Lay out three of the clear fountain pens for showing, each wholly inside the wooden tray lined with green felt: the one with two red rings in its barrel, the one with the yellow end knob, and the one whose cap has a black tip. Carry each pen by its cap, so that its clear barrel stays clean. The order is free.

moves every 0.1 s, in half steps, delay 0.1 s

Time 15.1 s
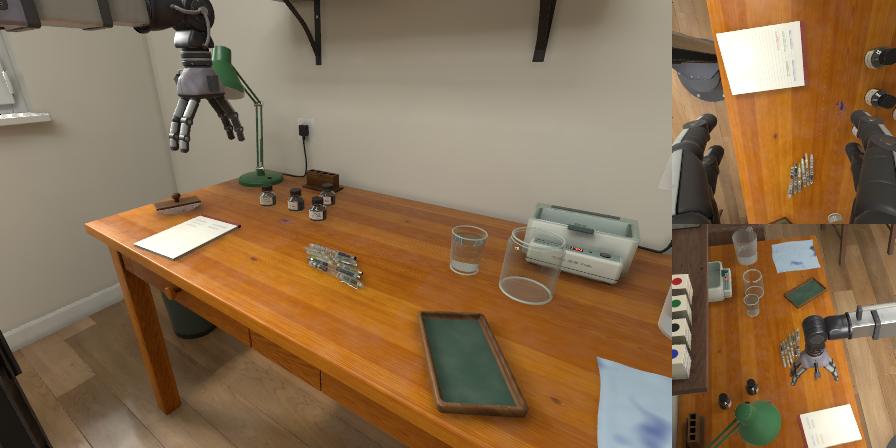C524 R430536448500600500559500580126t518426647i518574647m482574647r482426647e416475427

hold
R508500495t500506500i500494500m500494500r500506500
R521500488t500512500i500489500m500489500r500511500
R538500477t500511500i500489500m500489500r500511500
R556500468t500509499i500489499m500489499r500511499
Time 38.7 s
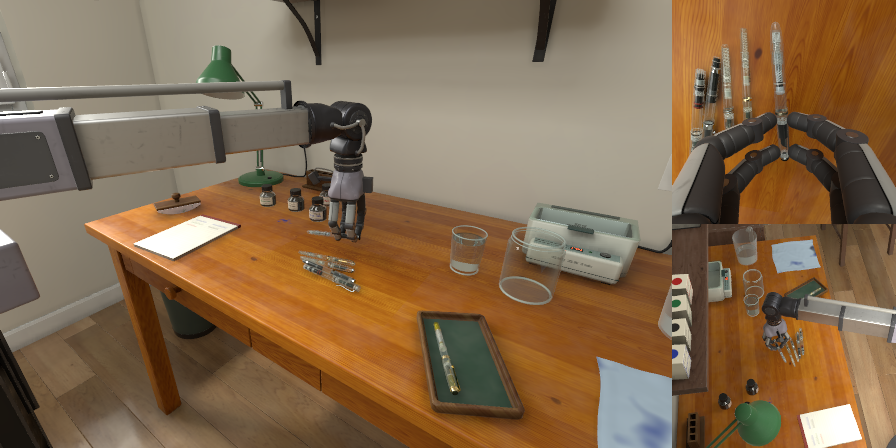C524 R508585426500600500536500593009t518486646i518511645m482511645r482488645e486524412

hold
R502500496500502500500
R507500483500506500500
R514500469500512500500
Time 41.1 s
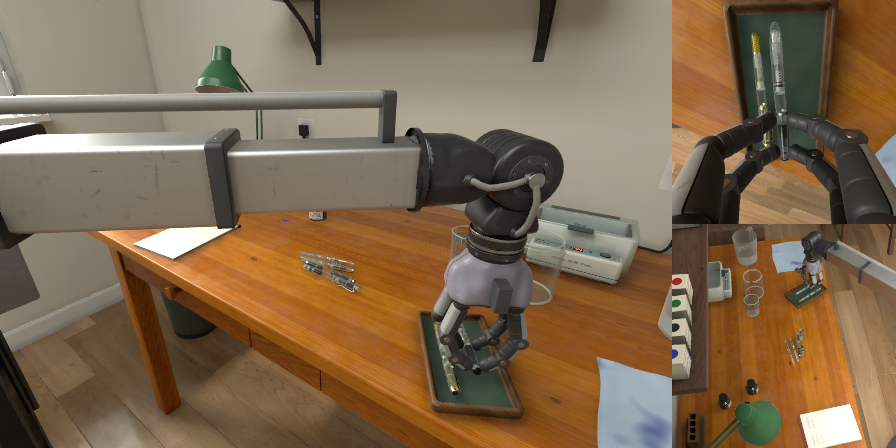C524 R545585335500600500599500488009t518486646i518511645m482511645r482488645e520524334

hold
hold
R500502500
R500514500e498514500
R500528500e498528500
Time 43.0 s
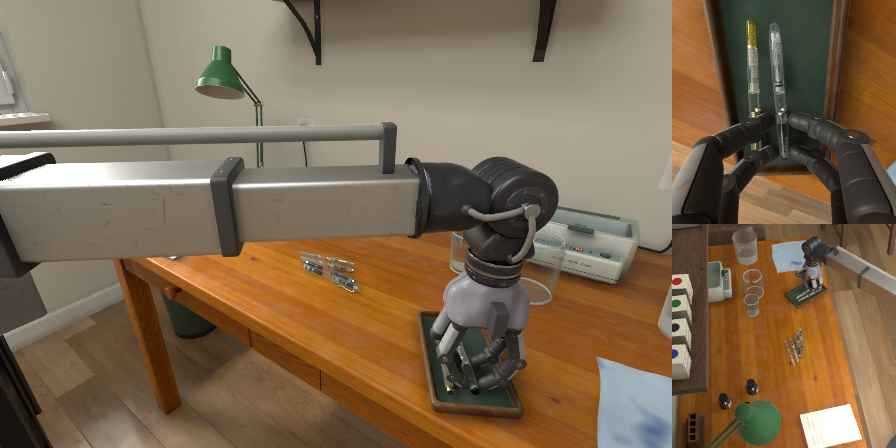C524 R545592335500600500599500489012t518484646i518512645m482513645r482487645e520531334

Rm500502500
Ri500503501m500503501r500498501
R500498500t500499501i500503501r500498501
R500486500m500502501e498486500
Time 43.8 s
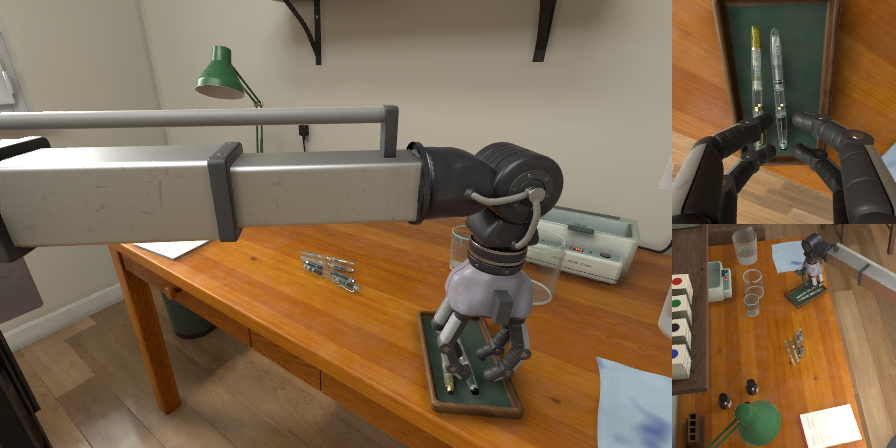C524 R545587335500600500599500489017t518483647i518516646m482516646r482484646e521526334

hold
hold
hold
hold
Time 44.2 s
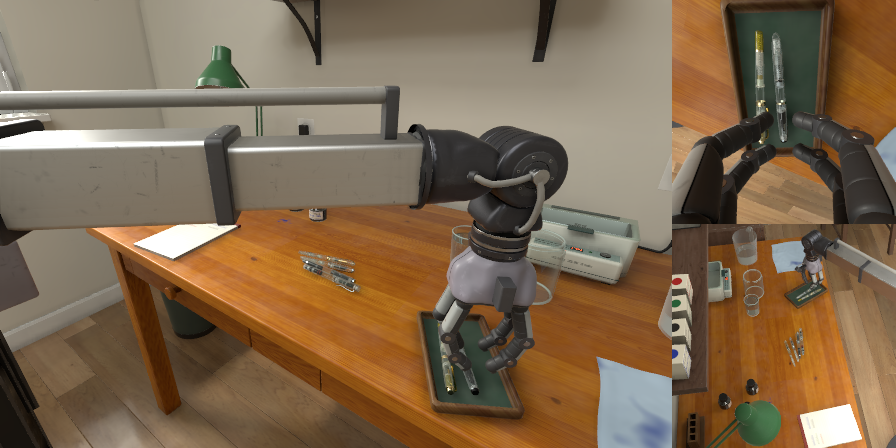C524 R545584335500600500599500489018t518483647i518516646m482517646r482484646e521523334

R484500523500488500500t500502499m500499500r500501500
R463500549500476500500t500501500m500500501r500500501
R443500576500462500500
R431500593500452500500
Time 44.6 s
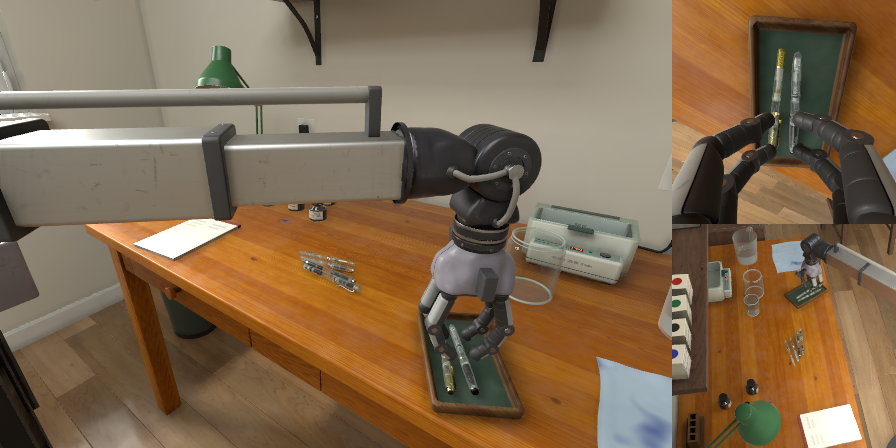C524 R540584342500600500600500500016t518484646i518516646m482516647r482484647e517523338

R423500606500446500500
R421500606500444500500
R423500604500446500500
R421500604502446500500
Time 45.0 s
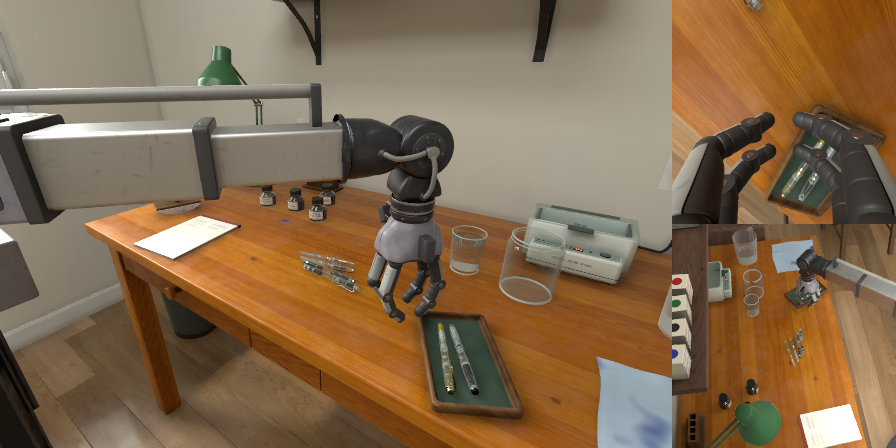C524 R525584363500600499593500538017t518484647i518516646m482517647r482484647e502523356

R423500604502446500500
R425500600500448502500
R436500587500456502500
R452500564502466500500
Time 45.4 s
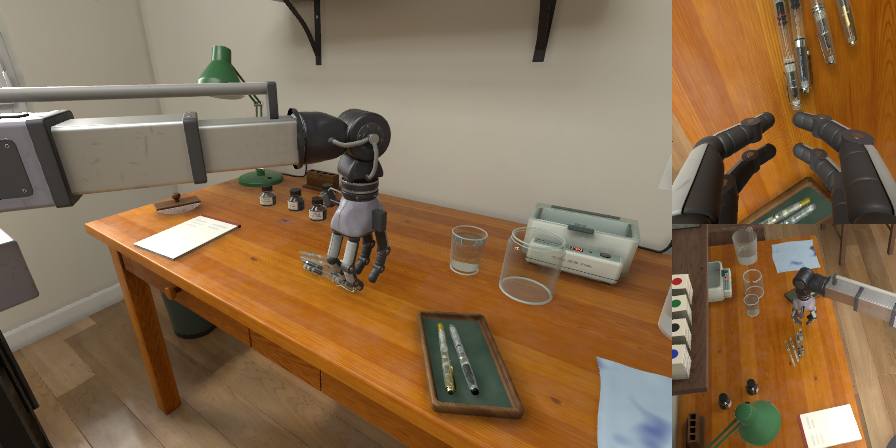C524 R509584384500600499572500570017t518484647i518516646m482517647r482484647e487523374

R476500534502482500500
hold
hold
hold
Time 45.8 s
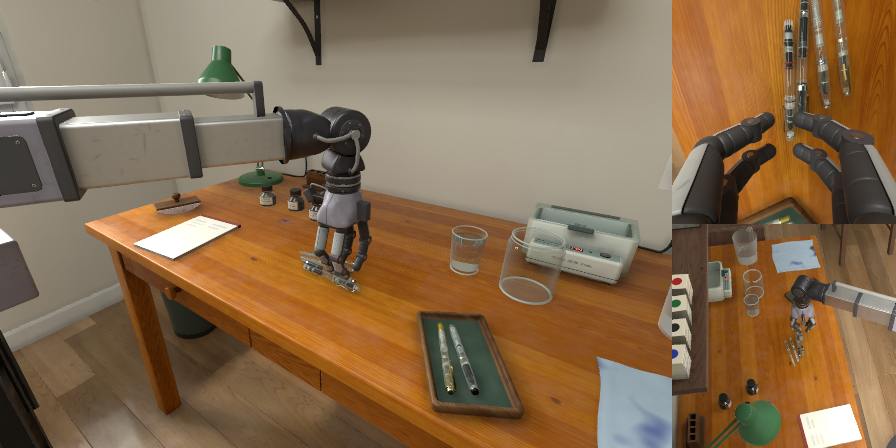C524 R504584391500600500563500577017t518484647i518516646m482517647r482484647e481523381

R500502500
R500512500e500512500
R500528500e500528500
R500542500e500540500
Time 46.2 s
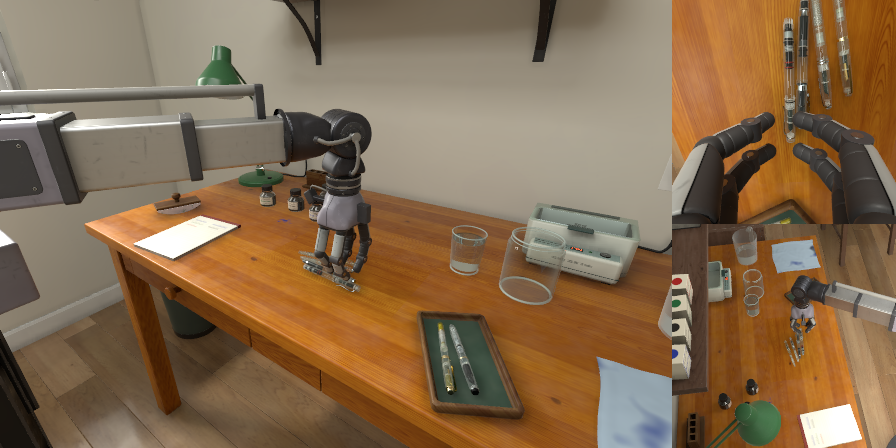C524 R504586391500600500564500577017t518484647i518516646m482517647r482484647e481524381

R500546500e500546500
R500538500e500538500
R500524500e500524500
Ri500504503m500500499r500500499
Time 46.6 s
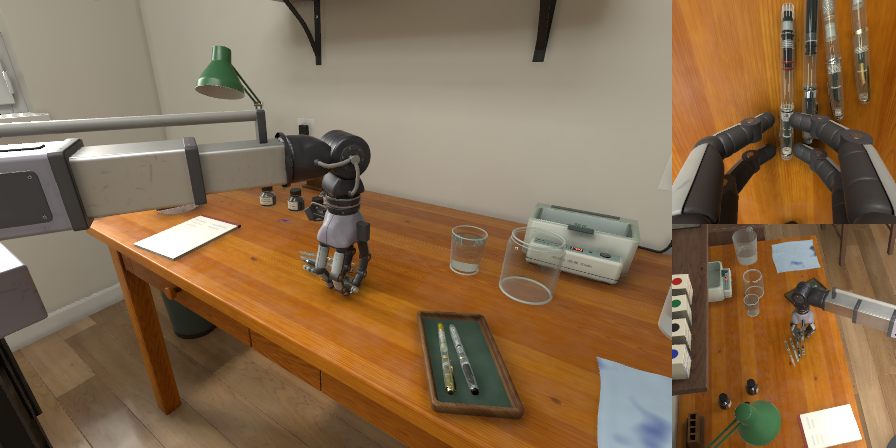C524 R504594391500600501564499577012t518484647i518511643m482517647r482484647e481532381

hold
Rt500499500i500507504r500499500
Ri500508505
Ri500509505
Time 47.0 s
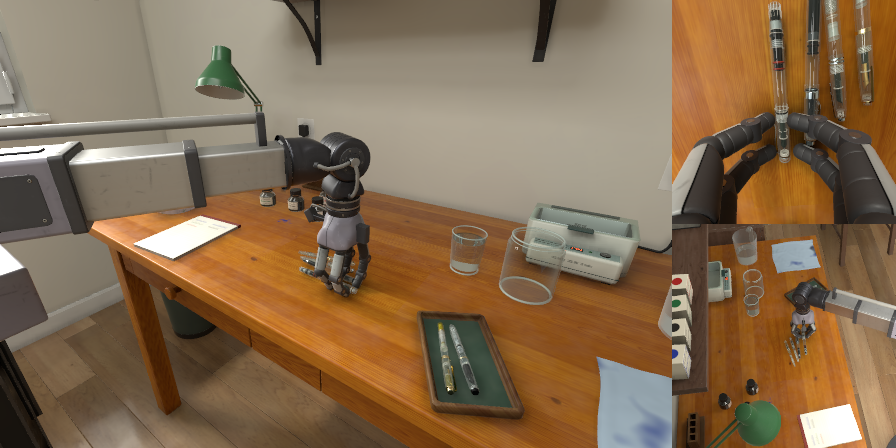C524 R504594390500600501564499577011t518484646i518511643m482517646r482484646e481533380

R504502500i500511506m500499501r500499501
R506502498i500513506
R510502495t500499501i500514506
R512502493i500516507
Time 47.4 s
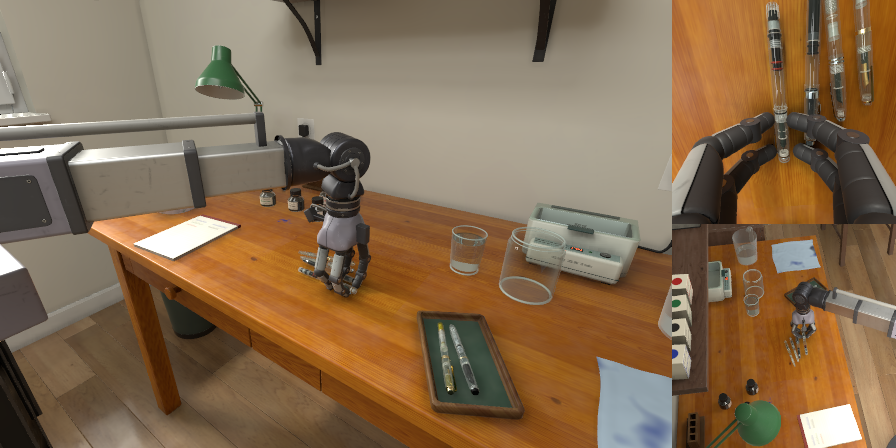C524 R504594390500600502563499577011t518484646i518511645m482517646r482484646e481533380

R510502495i500515505
R506502500r500498502
R502504502i500513504
R498504504i500513504
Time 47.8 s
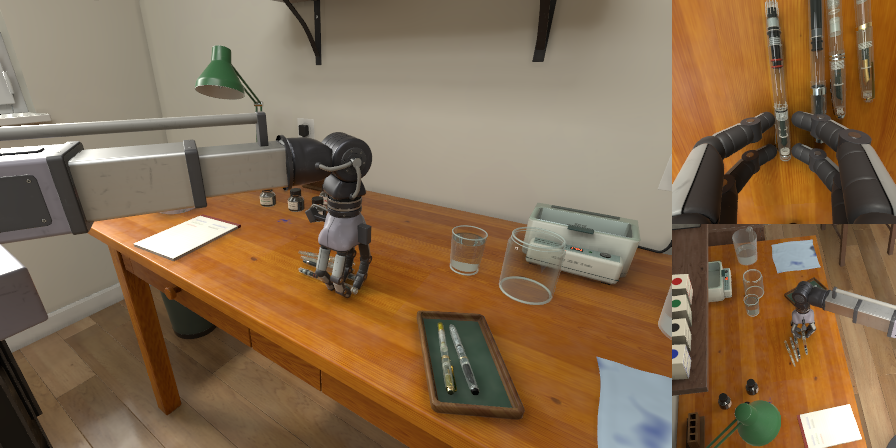C524 R504594390500600501563499577016t519484647i518516647m482515647r482484646e482533380

Rt500498501m500501501
R498504506r500497502
Ri500513504
hold
Rt500499501i500510504m500500501r500498502
Rt500504500i500498501m500495500r500504500
Ri500495500r500505500
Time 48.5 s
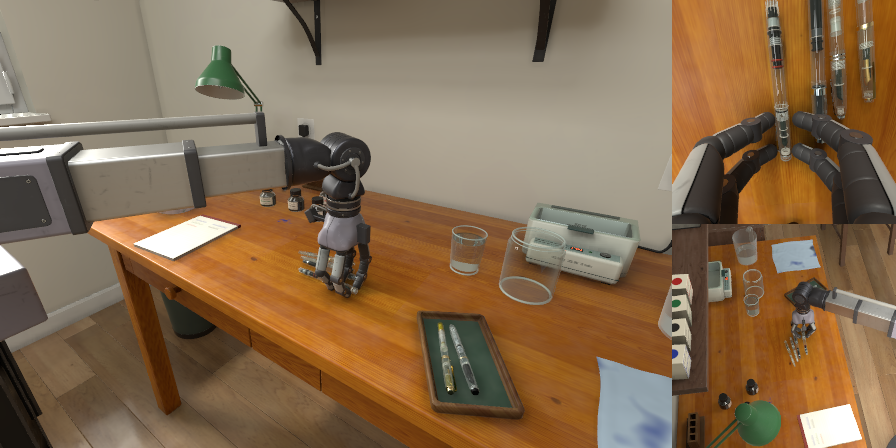C524 R504594390501600500564499577016t518484646i518516647m482516647r482485646e481533380

Rt500505500
Ri500495500m500495500r500505500
Rt500505500i500495500m500499500r500499500
Rt500501500i500498500m500498500r500501500
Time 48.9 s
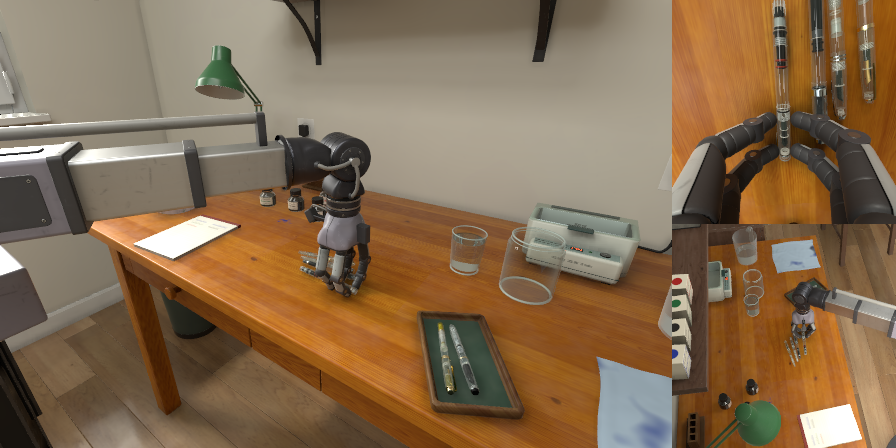C524 R504594390500600500564500577012t518486647i518515647m482514647r482487647e481533380

Rt500504498i500493497m500493497r500506497
Rt500506498i500492497m500491497r500508497
hold
hold
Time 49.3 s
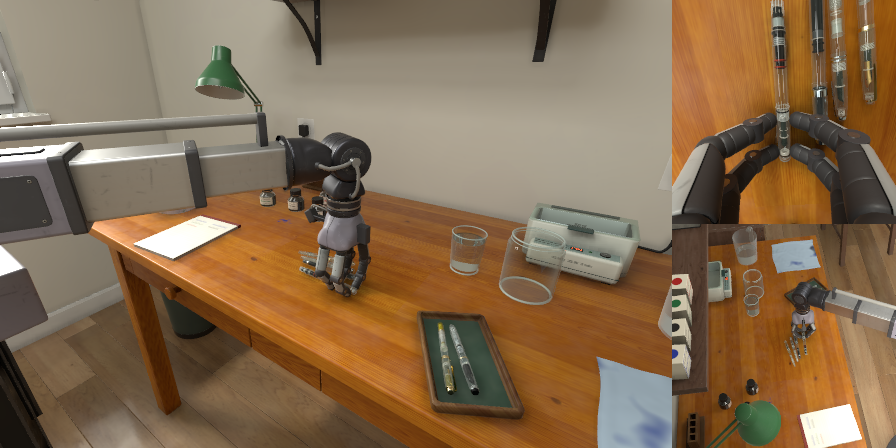C524 R504595390500600500563500577011t518486646i518513646m482513646r482488646e481533380

hold
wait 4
R500500504
R500490504e496488502
R500474504e496472502
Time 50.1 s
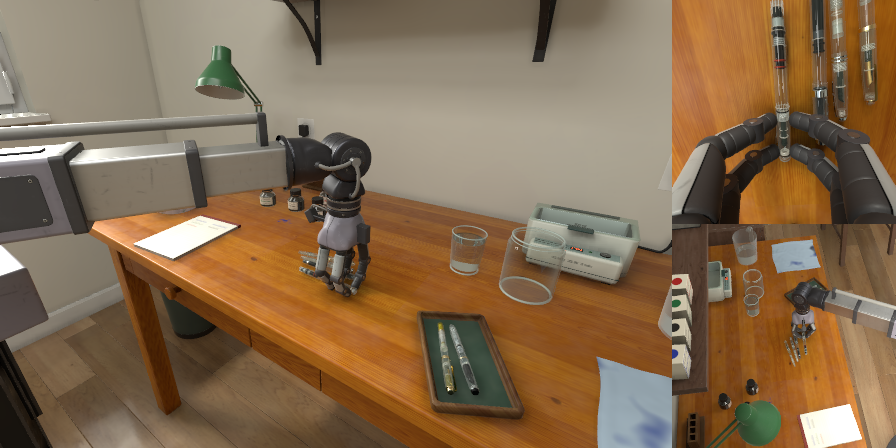C524 R504594390499600500563500577010t518487646i518513646m482513646r482488646e481533380

R500456502e498460502
R500454500r500508497e500454500
R500464500e500464500
R500480500e500480500
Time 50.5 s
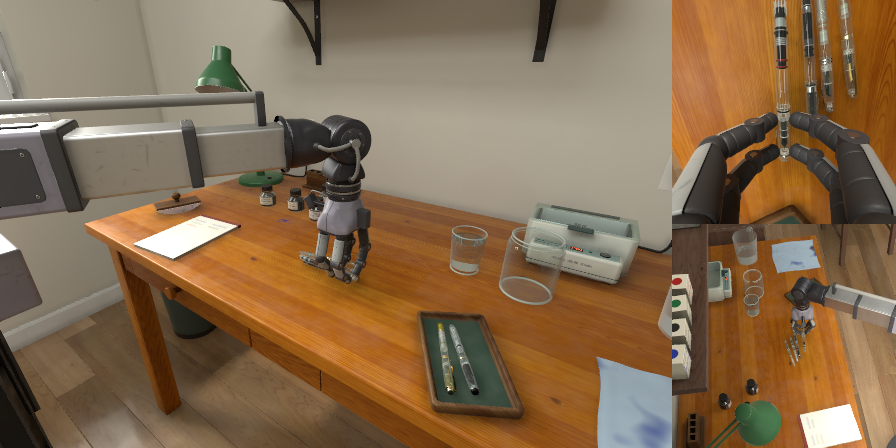C524 R504587391500600500564500577010t518487646i518513646m482513646r482488646e481526381

hold
hold
hold
hold
R517500481500510500500
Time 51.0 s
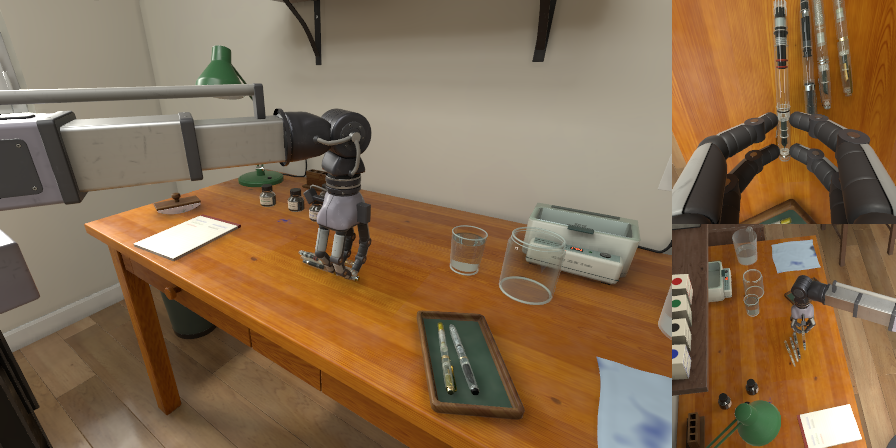C524 R504585391500600500564500577010t518487646i518513646m482513646r482488646e481524381

R535500457500520500500
R553500434500532500500
R564500419500542500500
R572500411500546500500
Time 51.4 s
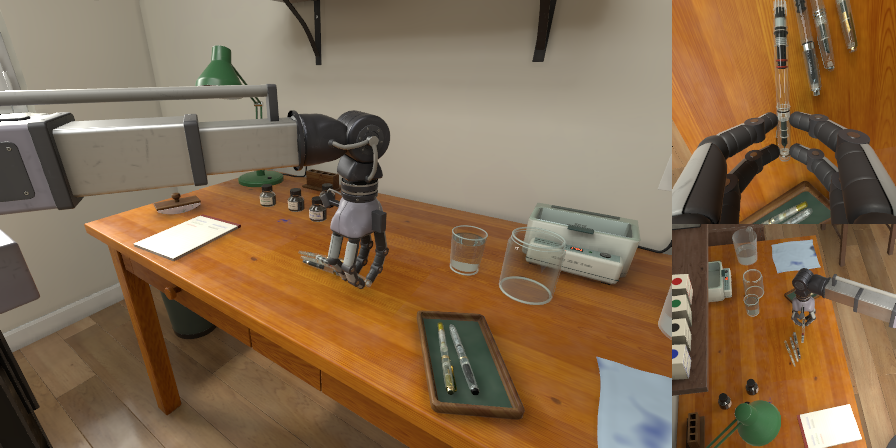C524 R512585381500600500576500565010t518487646i518513646m482513646r482488646e487524374

R572500411500544500500
R574500408500546500500
R574500410498546500500
R572500413498544500500
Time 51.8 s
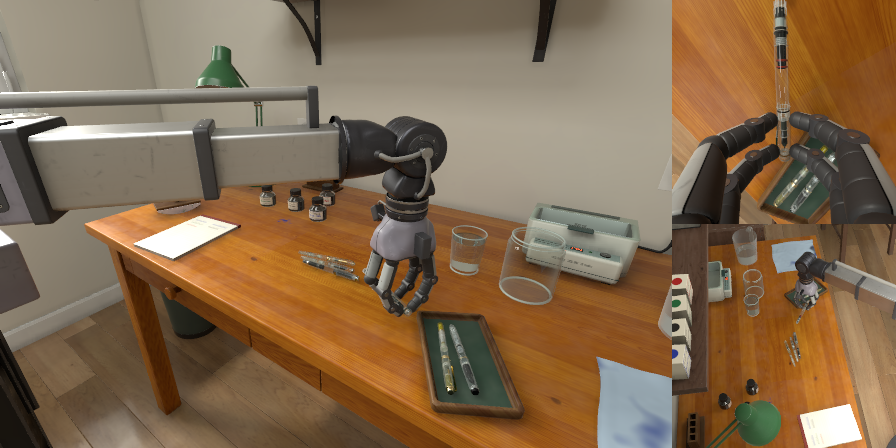C524 R527585362500600501593500537010t518487646i518513646m482513646r482488646e501524358

R572500411500544500500
R570500411500544498500
R570500413498544498500
R559500428498538500500
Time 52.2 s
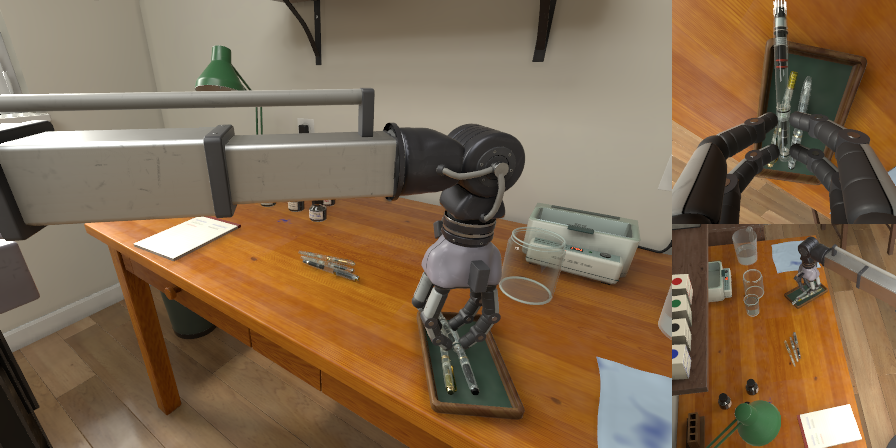C524 R542585343500600500600500505010t518487646i518513646m482513646r482488646e516524342

R546500445500528500500
R524500470500516500500
hold
hold
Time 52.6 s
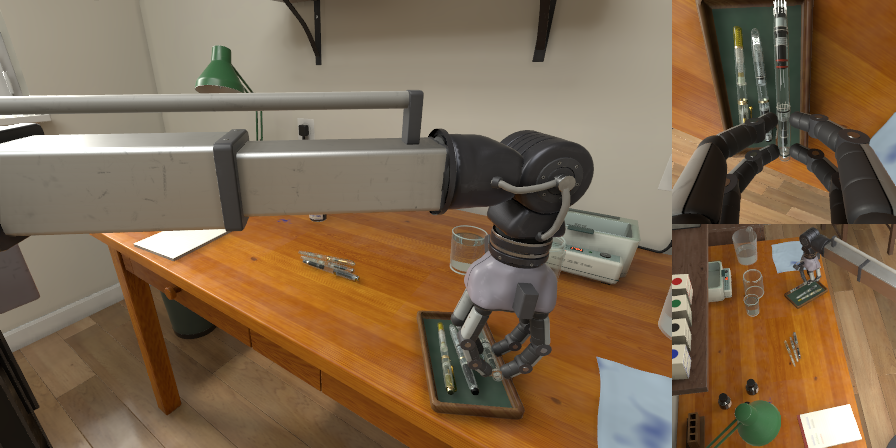C524 R550585334500600500599501488010t518487646i518513646m482513646r482488646e525524332

hold
R500502500
R500512500e498512500
R500526500e498526500
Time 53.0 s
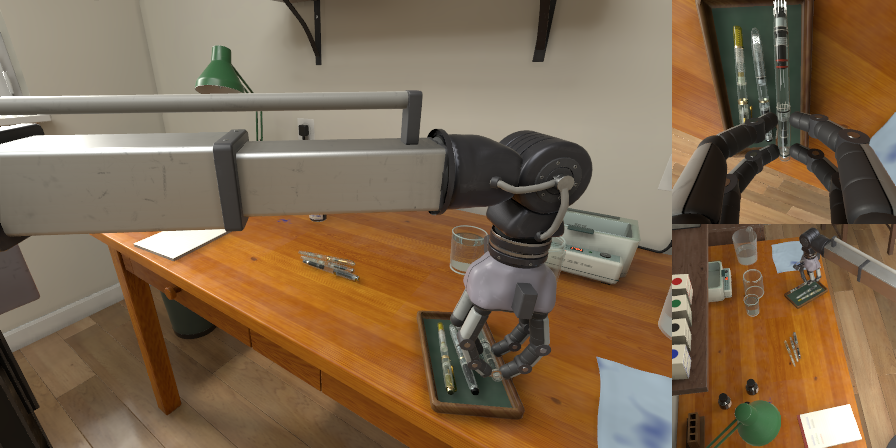C524 R550585334500600500599500488010t518487646i518513646m482513646r482488646e525524332

R500536500e498536500
R500536500e498536500
R500522500e498524500
hold
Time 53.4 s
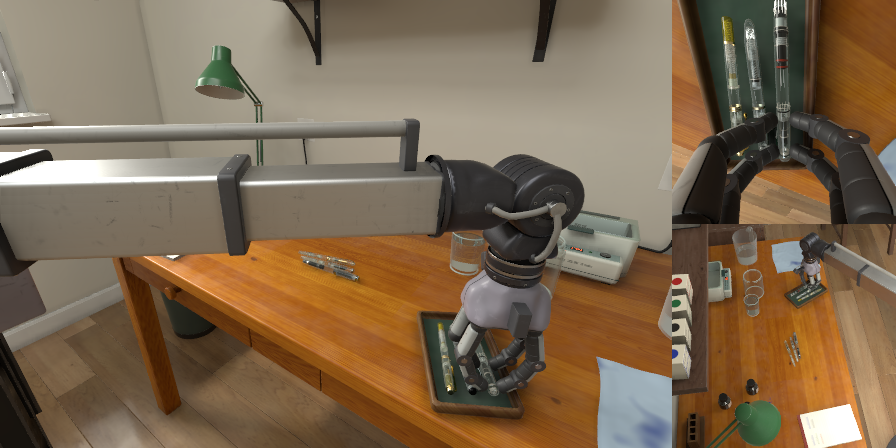C524 R550592334500600500599500488010t518487646i518513646m482513646r482488646e525530332

hold
hold
hold
hold
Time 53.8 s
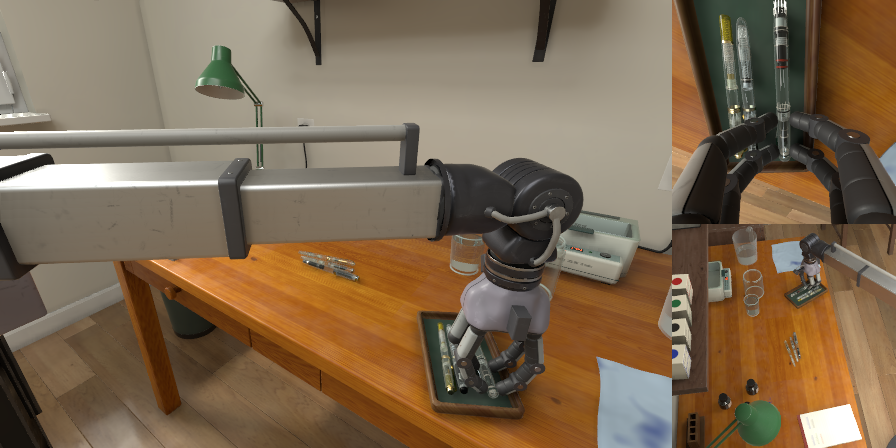C524 R550592334500600500599500488010t518487646i518513646m482513646r482488646e525531332

hold
Rr500507498
Rt500502499i500497499m500496499r500503499
Rt500499500i500501500m500501500r500499500
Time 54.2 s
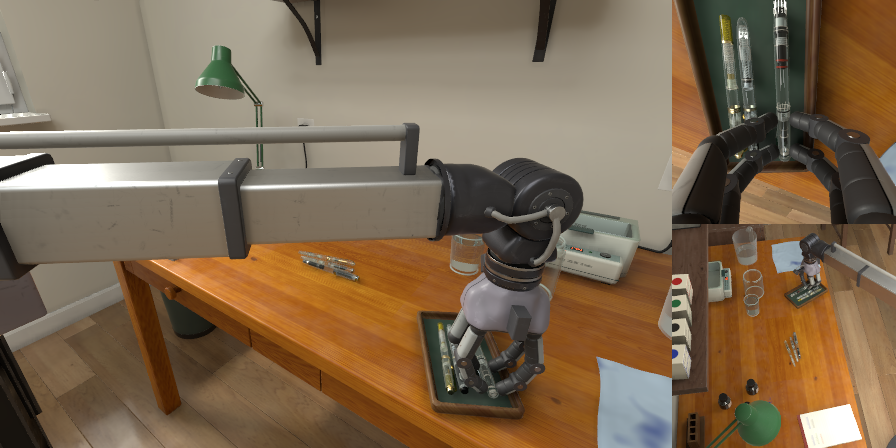C524 R550592334500600500599500488010t518487646i518513646m482513646r482488646e525531332

hold
Rt500498500i500502500m500502500r500498500
hold
hold
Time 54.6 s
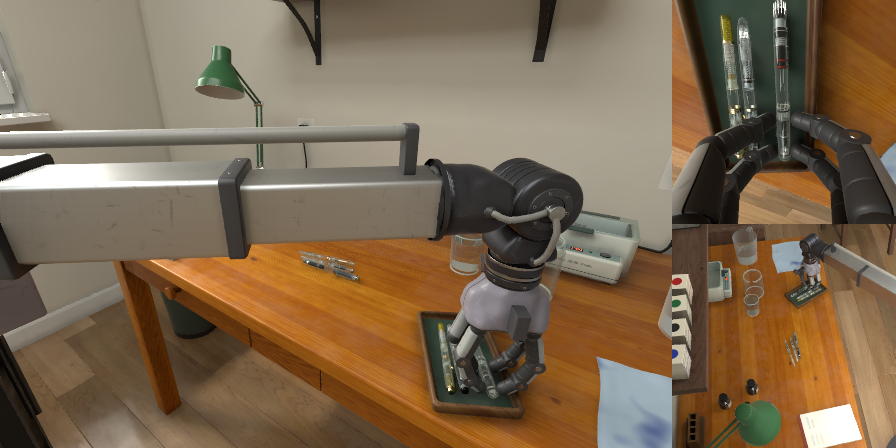C524 R550592334500600500599500488014t518485647i518515646m482515646r482486646e525531332

hold
R498500500
hold
R498500500
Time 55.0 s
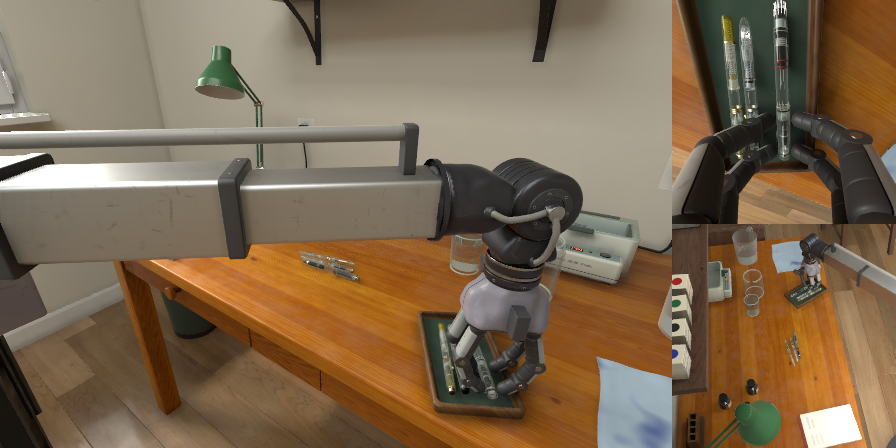C524 R550592334500600500599500488015t518484647i518516646m482515646r482485646e525531332

Rm500501500r500499500
Rt500499500
hold
hold
